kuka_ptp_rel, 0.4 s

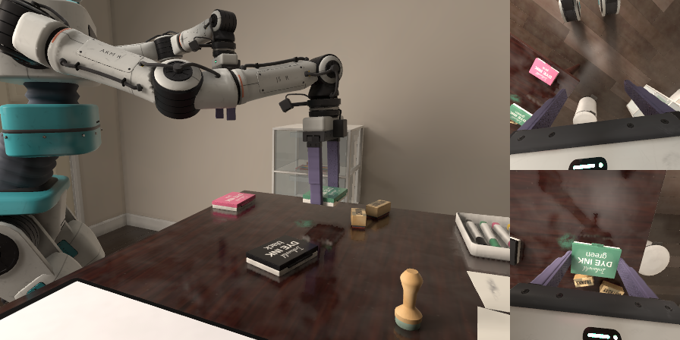R joints 65 27 -37 47 43 -98 54, 619 -377 53, 4 -4 -100, 77 64 0, 98. L joints 100 5 -87 73 -81 97 -112, 484 -20 212, 0 0 -100, 0 100 0, 128. Torso joints 301. Camera 236 -1011 242, 32 93 -19, 95 -33 0

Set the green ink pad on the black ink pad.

R: PTP_REL {A1 -6.26, A2 12.57, A3 4.51, A4 17.99, A5 6.11, A6 -8.17, A7 5.35}
R: GRIP(89.6)
L: PTP_REL {A1 0.01, A2 -0.01, A3 0.01, A4 -0.05, A5 0.01, A6 0.03, A7 -0.03}
